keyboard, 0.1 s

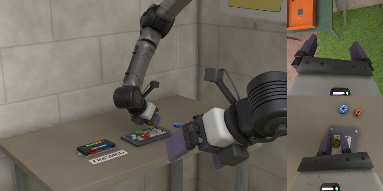R 17 514 1429, 45 67 59, 79 0 -61, 28. L 84 302 669, -58 65 49, 81 37 46, 94. Base. Camera 566, -1 28 96, 100 3 0

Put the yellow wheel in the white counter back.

R> f1 w1 e1 x8
